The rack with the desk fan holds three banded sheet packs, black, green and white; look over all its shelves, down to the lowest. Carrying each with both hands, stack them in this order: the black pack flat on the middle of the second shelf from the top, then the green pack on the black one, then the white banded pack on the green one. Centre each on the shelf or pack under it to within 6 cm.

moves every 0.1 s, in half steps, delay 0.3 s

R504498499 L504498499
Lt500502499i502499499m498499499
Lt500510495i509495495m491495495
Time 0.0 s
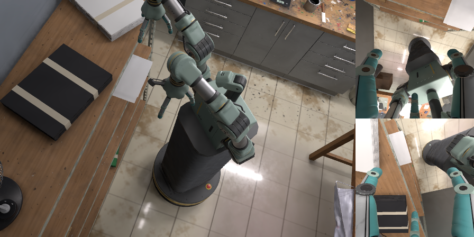C564 R507752470500600500545500411142t500418647i571541647m429541647e555731435 L531760388500600500455500589142t500582647i571459647m429459647e584735357

Lt500519488i517490489m483490489
Lt500523483i521488484m479488484
Lt500519485i517490486m483490486
hold
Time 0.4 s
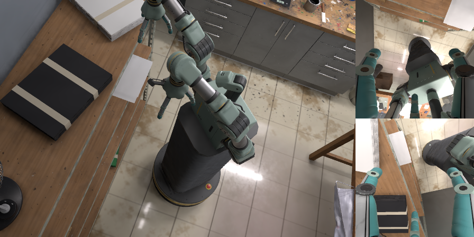C564 R507752470500600500545500411142t500418647i571541647m429541647e555731435 L531760388500600500455501589142t500591642i578455643m422455643e584735357

Lt500504496
Li502499498m498499498
Rt500501500i499500500m501500500
R510508505500498496500t500509500i492496500m508496500 L504500494504500499500
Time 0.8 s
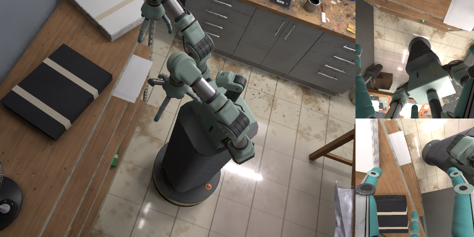C564 R507752470500600500545500411142t500418647i571541647m429541647e555731435 L531760388500600500455501589142t500609627i595445629m405445629e584735357

R516524513501494485500t500512500i490494500m510494500 L504502488509498496500
R527548526500488472500t500511500i491494500m509494500 L501506480517498494500
R536572538499482458500t500508499i491495499m509495499 L498510471524496491500
R549594550500472444500t500506500i497498500m503498500 L497516463534494487500
R560608556501464435500t500505500i497498500m503498500e448518481 L494518457539492485500
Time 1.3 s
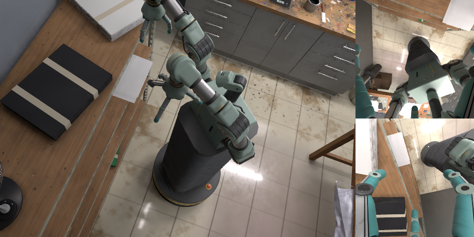C564 R509756472507600500547497412125t500429647i561535647m439535647e554732435 L531760387502600504454498589142t500609627i595445629m405445629e583735354

R567612558501454429500t500498501i495497501m505497501e426534457 L495518453545490483500
R571608557500448427500t500508501i481489500m519489500e421542444 L496518450547488482500
R569602553499440430500t500501500i499500500m501500500 L498518449548488480500
R569596551498436432500t500512500i488493500m512493500 L499516453548486480500
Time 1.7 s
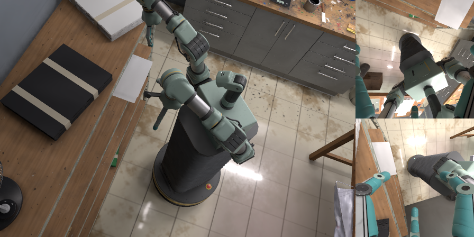C564 R518772480538592504558479422114t500435647i556532647m444532647e547734434 L530763382509597523450485585142t500609627i595445629m405445629e580740340

R562590549496432438500t500498499i509505499m491505499 L500514455546486480500
R555584550494428440500e478524465 L503512456546484480500
R547582546493426443500e485520467 L500512460546484480500
R537580542494424445500e489520466 L496512461550482479500
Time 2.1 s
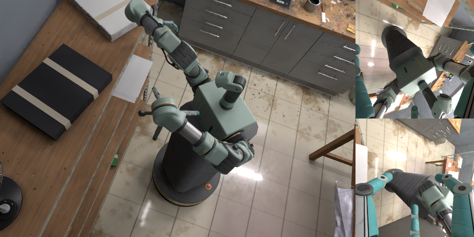C564 R529787489566572520568453444093t500442647i546527648m454527648e538739426 L528766375517586548442470575142t500609627i595445629m405445629e577747324

R528582534494424445500e483526461 L487512466554480478500
R520586531496424446500e477532455 L480512469557476476500
R514588525501430446500e465538460 L467506480564472476500
R508588521507436450500e449552455 L456496491572466475500
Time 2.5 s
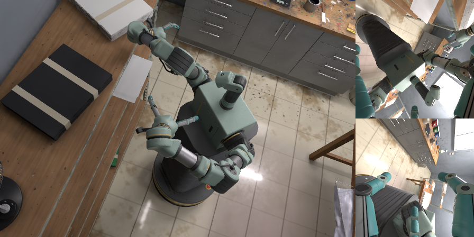C564 R535800497573551546566429474110t500437647i555531647m445531647e536742422 L528767369521568570431459560142t500609627i595445629m405445629e577757309

R504584516518450457500e429576448 L442484505575462473500
R501574513528464468500 L431472516577458471500e501572446
R498564511542480480500 L421462522575454467500e498562460
R495552510554490490500 L412454523574452463500e495552470
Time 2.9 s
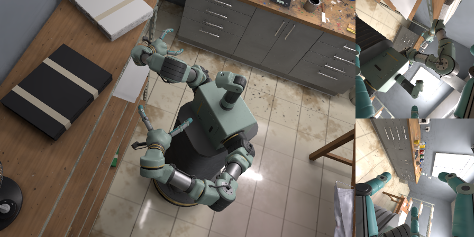C564 R536813501563528572548413492110t500437647i555531647m445531647e529750415 L521767368514535592417453531142t500609627i595445629m405445629e577769297

R493544511564496499500 L405452521570452458500
R491538510575498506500 L402454518568452453500
R490534508582496514500 L402462514562454449500
R490530508587492516500e439710474 L407472510557456448500
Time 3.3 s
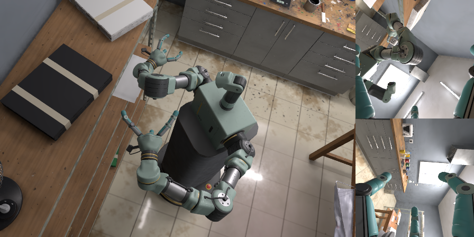C564 R535822502559502581541413472110t500437647i555531647m445531647e512772406 L507759371493495600406466492142t500609627i595445629m405445629e577778292

R493528509588486518500e456712491 L410484504550460447500
R496528512590482517500e468710506 L415492500548462445500e483524500
R502530516589476513500e483716522 L415504496545464444500e469540503
R510530522589472509500e504728533 L415516491542464441500e461556504
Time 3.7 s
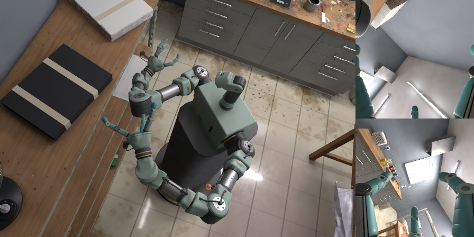C564 R533826503557469576548438438110t500437647i555531647m445531647e501805401 L490754372465471589407500464142t500609627i595445629m405445629e574784290

R520530529587466503500e521734550 L417530489537466441500
R526524535585462498500 L418538486535468440500
R533516543583458492500 L423548484532470439500
R540506549580454485500 L427556483530470437500
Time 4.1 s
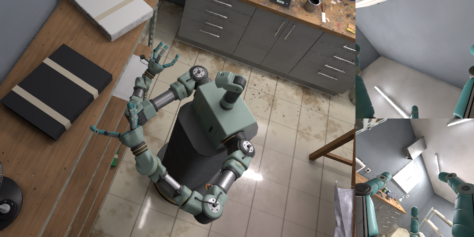C564 R534830505550438560560475424110t500437647i555531647m445531647e499841406 L475755371439467572421538451142t500609627i595445629m405445629e569791291

R547492555575452478500 L433560483526472439500
R550478558573450472500 L437562486523472442500
R551460560568448466500e610658666 L443562490521474443500
R548442559566448460500e623634682 L446564493517476444500
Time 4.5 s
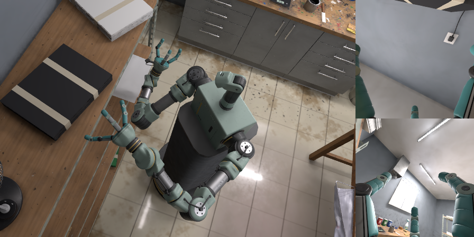C564 R539831511533413536577503436110t500437647i555531647m445531647e509875422 L462764368420481557448569450142t500609627i595445629m405445629e559806295

R541424553564448454500e634606695 L452562497515478445500
R532406546560450449500e645578706 L455560500512480446500
R519390533556452445500e649546711 L461556504509482450500
R505374519554454439500e648514715 L465552509508484452500
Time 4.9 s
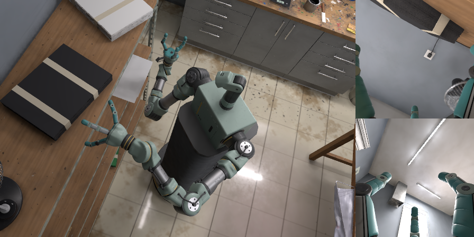C564 R545824520508400506592505462110t500437647i555531647m445531647e528899450 L452775367411502545478585453142t500609627i595445629m405445629e554805300

R487364501551456436500e642480716 L468544512506488455500
R469358482549458432500e633446715 L472538515505490457500
R448360460547460431500 L475530518506490459500
R430368441545462432500 L478524521505492462500
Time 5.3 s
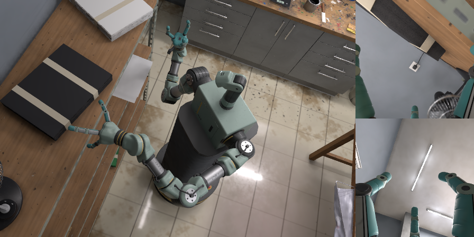C564 R546806524478406474597481485110t500437647i555531647m445531647e552904485 L446784368411525537506590456142t500609627i595445629m405445629e550798307

R416384421540464431500 L484520525504494464500
R405404408538466430500 L488516526502494467500
R396428396534468431500e535352632 L492514529503496469500
R393450387531470430500e511350613 L496510529504498471500
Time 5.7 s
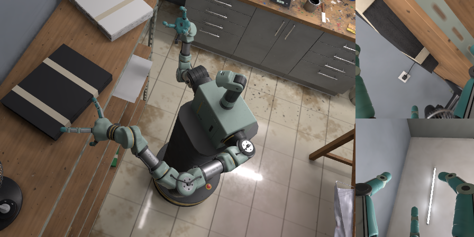C564 R536785516455429446585448496110t500437647i555531647m445531647e570889516 L442790371416543534528587459142t500609627i595445629m405445629e546792316

R391472381529472431500e482356593 L501510532505498473500
R392494379528474432500e465360576 L504508533503500475500
R396516379524476433500 L506506534504500477500
R404536382522478434500e443392541 L510506532504500477500
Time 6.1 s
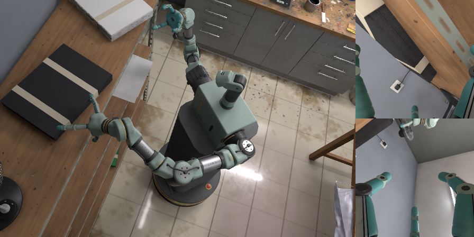C564 R518777498445461426560420497110t500437647i555531647m445531647e574865536 L440793376424556534543582461142t500609627i595445629m405445629e542788325

R418552390519482437500e435416525 L512504532503502480500
R429560398518484442500e426434513 L514502531504502481500
R442564411516488447500e424454503 L514502527503502484500
R450564420514490452500 L514500525503502486500
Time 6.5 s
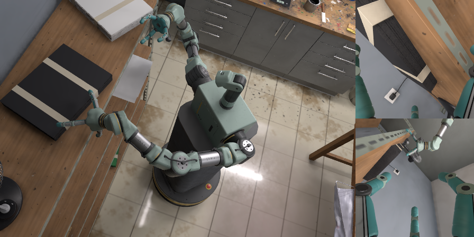C564 R501782480446491416528404492110t500437647i555531647m445531647e566847544 L441794381432564535553576462142t500609627i595445629m405445629e540786333

R462556433512492459500 L512500521502502489500
R470546445509494469500 L513498517
R481532462507496478500e469478497 L511498511500502496500
Re480490497 L508498505501500497500
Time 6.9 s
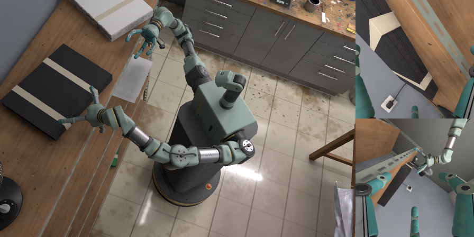C564 R492793467452512413501401486110t500437647i555531647m445531647e556840545 L443795386438569537559572463142t500609627i595445629m405445629e539784339

R500506489502498495500
R503500497 L506498500
hold
hold
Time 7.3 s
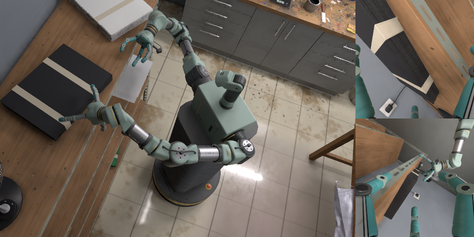C564 R489798462456518412492402483110t500437647i555531647m445531647e552837545 L443796387440571537560571463142t500609627i595445629m405445629e539784341

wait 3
R507494497 L509496496
hold
R507494497
hold
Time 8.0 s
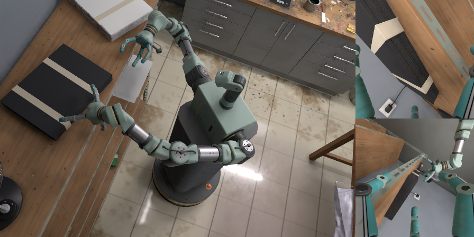C564 R489798462456519412492402483110t500437647i555531647m445531647e552837545 L443795387440571537560571463142t500609627i595445629m405445629e539784341

hold
R504496499 L506496500
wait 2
L501506502
L489520506
L483536511
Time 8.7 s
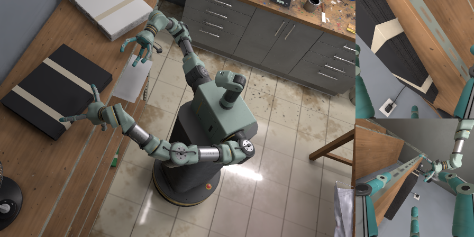C564 R489797462456519412492402483110t500437647i555531647m445531647e552837545 L444795387440571537560571463142t500609627i595445629m405445629e539784340

L481548512
L486556508
L497558503
L506556498e498530471
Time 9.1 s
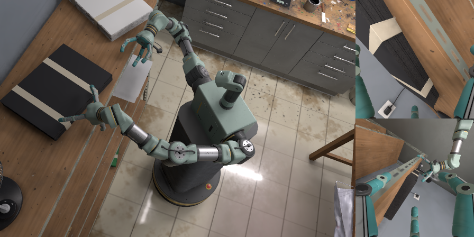C564 R489797462456519412492402483110t500437647i555531647m445531647e552837545 L441800388440571537560571463142t500609627i595445629m405445629e537786342

L514556497
L520556497
L528556500
L537548501i500504502m501505503
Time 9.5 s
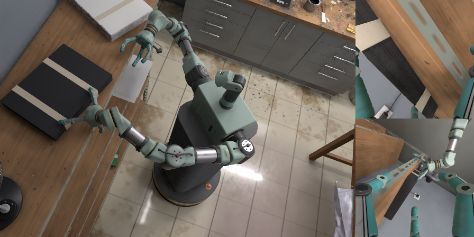C564 R489797462456519412492402483110t500437647i555531647m445531647e552837545 L441808389439570538559572464142t500609627i595442628m405442627e537791338

L550540502496502495500i501508503m500509504
L561536503495504493500i502511504m501512506
L569532506495506493500i503515505m502516508
L571532507i503516505m502517509
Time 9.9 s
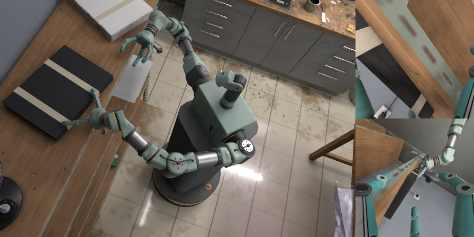C564 R489797462456519412492402483110t500437647i555531647m445531647e552837545 L444811389438568538559573465142t500609627i593433625m404434623e538793330

L573532511496506495500i503518506m503519510
L571532513i503519506m503520510
L571534518i504521505m505521510
L572534522495504493500i505522505m506522511
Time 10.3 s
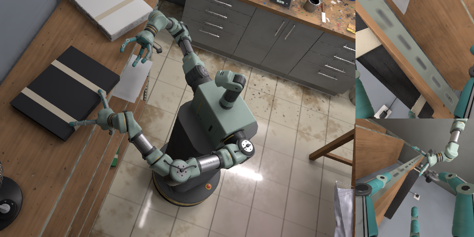C564 R489797462456519412492402483110t500437647i555531647m445531647e552837545 L453811389438568538558573464142t500609627i592434626m403436623e542791323

L573536524495502491500i506523504m507523511
L563528525i506523504m508521511
L551514521495504491500i507523503m508522510
L537496518i507523503m507522510
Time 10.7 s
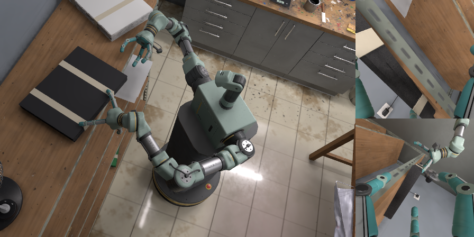C564 R489797462456519412492402483110t500437647i555531647m445531647e552837545 L462810391437567538558574465142t500609627i591437628m403439625e546789318

L527478515i507522502m506522509
L525464510i508521500
L529452502
L534448494i505512498m505510504
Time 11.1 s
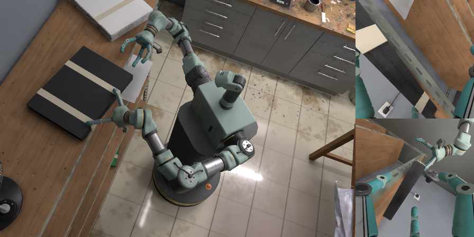C564 R489797462456519412492402483110t500437647i555531647m445531647e552837545 L467808392437569537559573465142t500609627i595447630m404448629e548784318

L533448485i502504499m503504502
L524456484i498489500m499493499
L515474490i497484499m496485495
Li496485499m496485495
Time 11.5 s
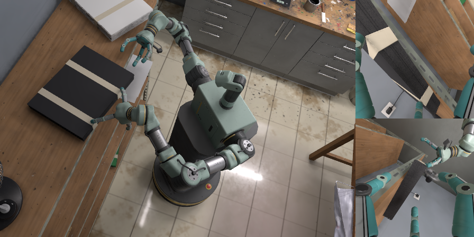C564 R490797462456519412492402483110t500437647i555531647m445531647e552837545 L471801392440571537560571463142t500609627i601464630m408462634e550780318

Lm498490496
Li498495500
L504496500
hold
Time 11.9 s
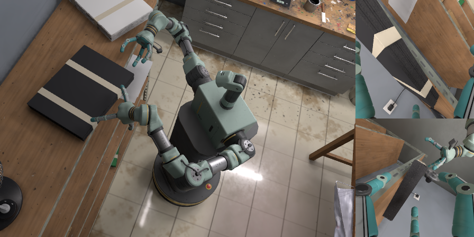C564 R489797462456519412492402483110t500437647i555531647m445531647e552837545 L472798391440571537560571463142t500609627i597448629m404446629e551778317

L501496504499496498500
L497494510499492496500i499500500
L488492524496488491500
L483490539495482487500
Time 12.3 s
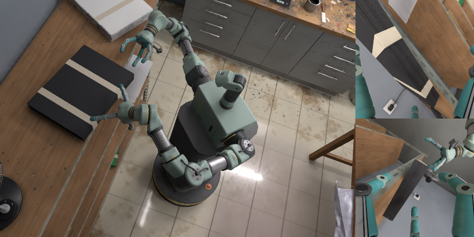C564 R489797462456519412492402483110t500437647i555531647m445531647e552837545 L472798391440571537560571463142t500609627i596445629m405445629e551778318

L477488552492480486500
L478488560492478486500
L482486554493480488500
L490488540494482489500
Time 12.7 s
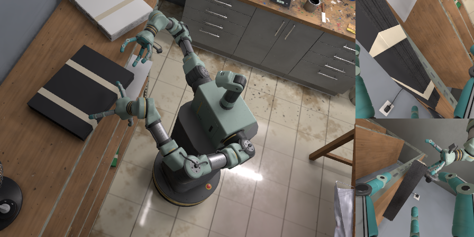C564 R489797462456519412492402483110t500437647i555531647m445531647e552837545 L469797396442575530568566466142t500609627i595445629m405445629e549773328

L496492523495488493500
hold
hold
L504496499
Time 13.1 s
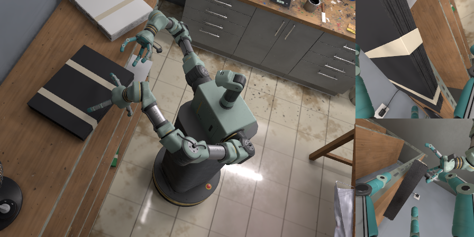C564 R489797462456519412492402483110t500437647i555531647m445531647e552837545 L467795403444580522575560471142t500609627i595445629m405445629e547769341

hold
hold
hold
hold
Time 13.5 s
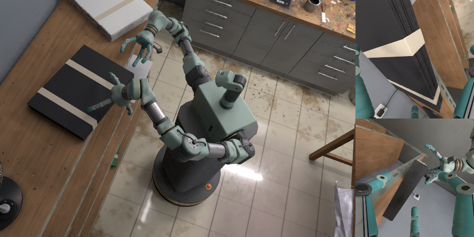C564 R489797461456519412492402483110t500437647i555531647m445531647e552837545 L466795403445581521575559472142t500609627i595445629m405445629e547768343

hold
L502496499
hold
hold
hold
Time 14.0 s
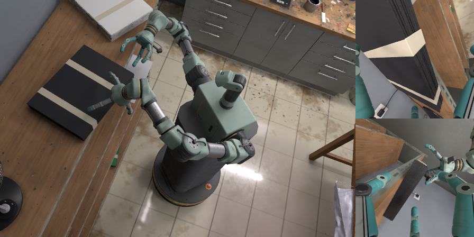C564 R489797462456519412492402483110t500437647i555531647m445531647e552837545 L466795404444581521575559472142t500609627i595445629m405445629e547768343

hold
L494510502
L485524506
L479540508
L480550510
